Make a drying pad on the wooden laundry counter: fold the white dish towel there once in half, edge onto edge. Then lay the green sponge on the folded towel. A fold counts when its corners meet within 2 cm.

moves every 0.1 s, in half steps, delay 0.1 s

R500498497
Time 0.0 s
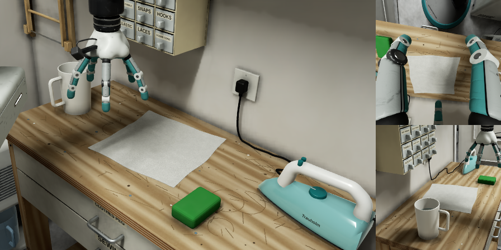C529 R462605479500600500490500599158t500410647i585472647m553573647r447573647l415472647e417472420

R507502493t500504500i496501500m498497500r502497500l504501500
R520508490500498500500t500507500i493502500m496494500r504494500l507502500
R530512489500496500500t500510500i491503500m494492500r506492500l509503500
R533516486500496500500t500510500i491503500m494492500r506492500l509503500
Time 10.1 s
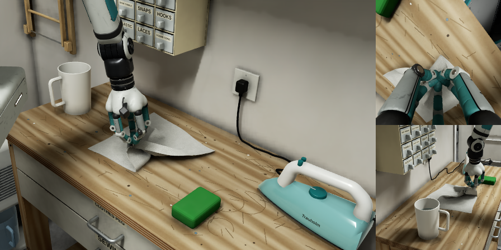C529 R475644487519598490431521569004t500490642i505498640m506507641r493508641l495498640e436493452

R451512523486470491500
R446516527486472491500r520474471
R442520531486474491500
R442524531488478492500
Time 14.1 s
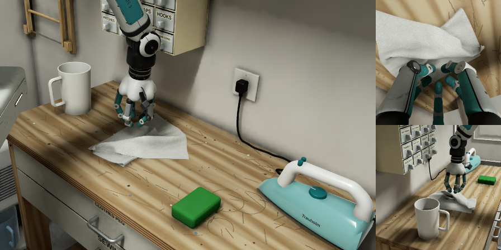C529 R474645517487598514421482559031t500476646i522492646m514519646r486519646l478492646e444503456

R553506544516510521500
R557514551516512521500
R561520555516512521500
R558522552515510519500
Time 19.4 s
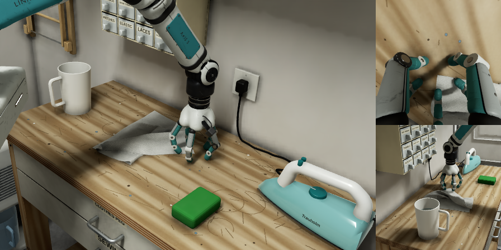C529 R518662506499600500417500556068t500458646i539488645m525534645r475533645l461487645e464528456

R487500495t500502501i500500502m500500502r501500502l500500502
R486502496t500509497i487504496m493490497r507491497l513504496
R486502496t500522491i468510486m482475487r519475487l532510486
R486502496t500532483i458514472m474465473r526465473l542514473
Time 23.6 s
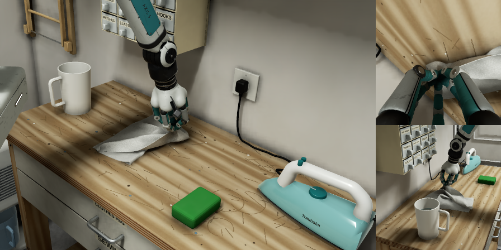C529 R502648519521595522421503562001t500490643i509497643m505506642r495506642l493497642e450508456

R484488528512506486500
R485490525509506489500
R485494522508506490500
R488496522505508490500
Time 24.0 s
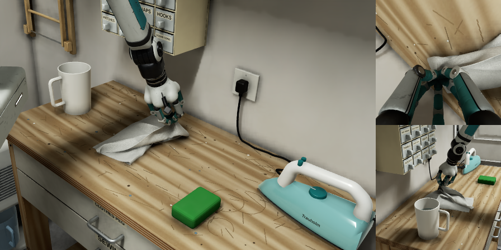C529 R499647525530591527425505566001t500490643i508497643m505506642r495506642l493497642e446507459

R485496522505508490500
R485496522506506492500
R483498526508508490500
R477500537506512486500
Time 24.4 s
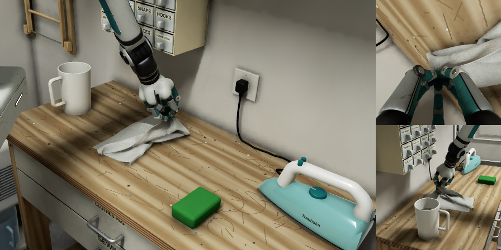C529 R497646530537588529429507570001t500490643i508497643m505506642r495506642l493497642e442507462

R468502551506516483500
R463508555505518485500
R465512551503516489500
R471518545500514494500
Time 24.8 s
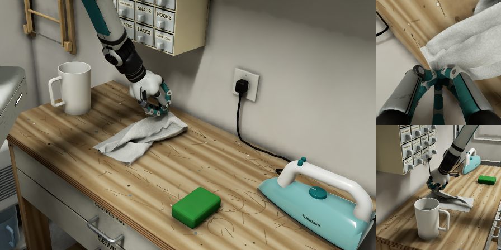C529 R491648542550583527438512578001t500490643i509497643m505506642r495506642l493497642e435512469

R475522541501512499500
R483516526500508500500
R493506507
hold
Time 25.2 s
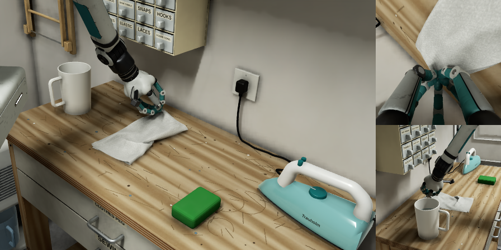C529 R487652549553582523445513582001t500490643i509497643m505506642r495506642l493497642e431520475

hold
hold
hold
R499512511503502500500
R500528524506504503500
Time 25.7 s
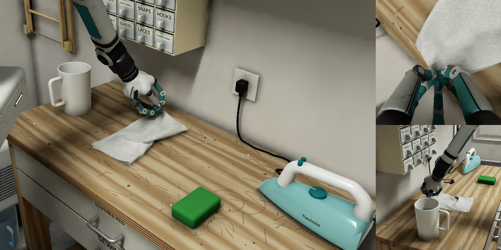C529 R487652549553582523444513582001t500490643i509497643m505506642r495506642l493497642e431520475

R502534526
R502526520504502502500t500524480i467512467m480474470r520473468l531511470
R501512510t500516488i476509479m486482481r514481480l522508481
R499498501t500498498i497502495m499500497r501499496l501501497
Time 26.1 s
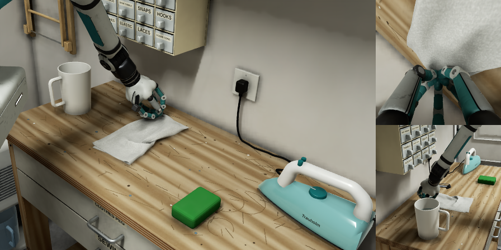C529 R487659554552582524446510584001t500490643i509497643m505506642r495506642l493497642e432528478

R497490500t500486503i514496503m509513504r491513504l485496504
R497488500t500483504i517495504m511516506r490515505l481495506
R499488501t500486504i515496504m509513505
R499486501t500495501i507498502r495506502l492498502
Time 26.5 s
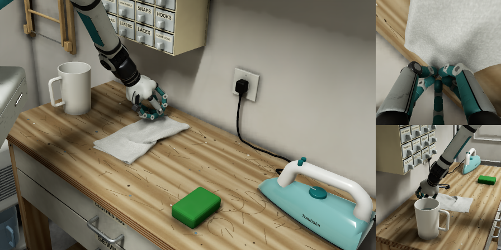C529 R487658555552582524446509584023t500479645i518494645m511515644r489515645l482494644e432528478

R499486501m501502500r498502500l498499500
R497484497t500501500
R495472488
R490456477
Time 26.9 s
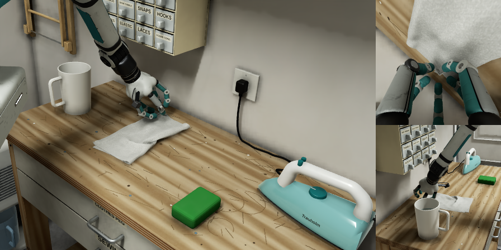C529 R487655556552582524446509584036t500473647i525492647m515521646r485521646l475492646e431526478

R481452458504498499500
R473462443507498499500
R479478459506500500500
hold
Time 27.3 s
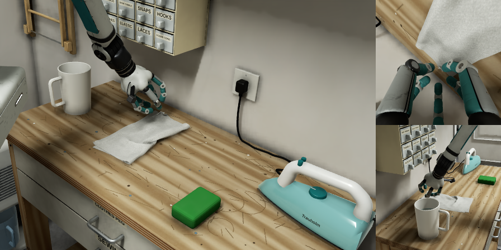C529 R484647548552581527445507583036t500474647i525492647m515521646r485521646l475492646e429514473

R499498499
hold
R500498497501500501500
R504498502510510508500
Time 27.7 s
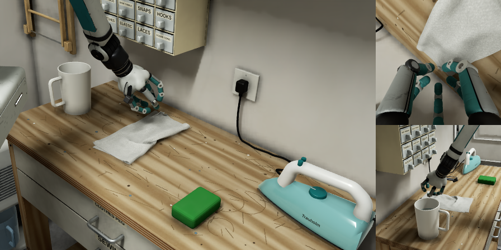C529 R483646547552581528446506584036t500474647i525492647m515521646r485521646l475492646e429513472

R507498507518520516500
R509500510520522519500
R509502510520522519500
R511502509519522518500
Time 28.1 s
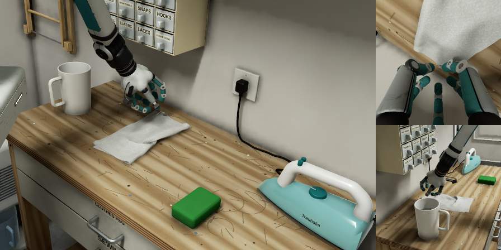C529 R484646548547583531456492589036t500474647i525492647m515521646r485521646l475492646e431513471

R510502508518520516500
R508504509516518515500
R507504507516516515500
R507506507515516513500
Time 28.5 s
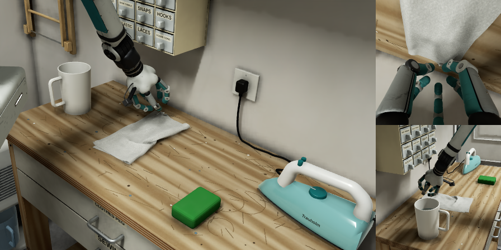C529 R486647551542584535472475593036t500474647i525492647m515521646r485521646l475492646e434515471

R507504507515516511500
R505506506512514511500
R505506506512512511500
R505508506511510509500
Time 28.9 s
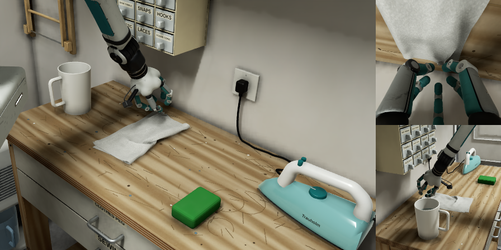C529 R488649553538584539486464592036t500474647i525492647m515521646r485521646l475492646e436517471

R504508504510510508500
R504506504508508506500
R503506506505506506500
R503508503503504503500
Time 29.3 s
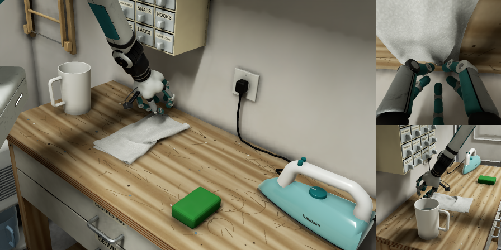C529 R490651555536583542495457590036t500474647i525492647m515521646r485521646l475492646e438519471

R503510503503502500500
R503510503
R503510503
R501512501
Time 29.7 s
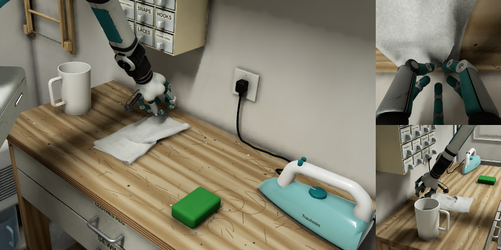C529 R491653557536583543497455589036t500474647i525492647m515521646r485521646l475492646e439522472

R500512503
R500514503
R500514500t500502500i499501500m499499500r501499500l501501500
R500510500m500499500
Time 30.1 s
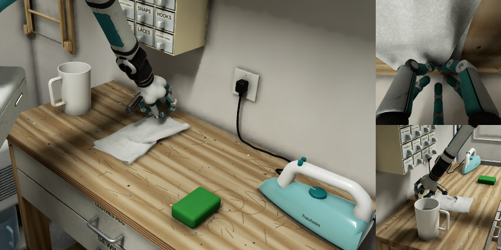C529 R491657558536583543497455589036t500474647i525492647m515521646r485521646l475492646e440525474

Rt500507497i490503496m494492496r506492496l510503496
R497502494t500501500i499500500m500500501r500499500l501500500
Rt500503501i497501501m499498501r501498501l502501501
R499502496t500502501i499500502m499499502r500499502l501500502
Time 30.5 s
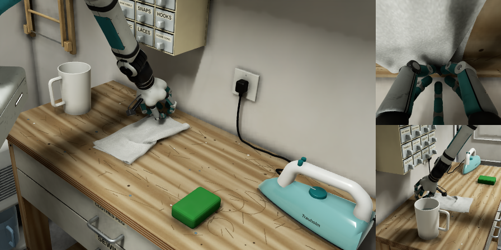C529 R492658559536583543497455589026t500479645i519494645m512517645r488517645l480494645e440527474

R497502497t500504501i497501501m498497501r503497501l504501501
Rt500505500i495502500m497496500r503496500l505501500
R497500497t500505500i495502500m497495500r503496500l505502500
R499500496t500506500i494502500m496495500r503496500l505502500
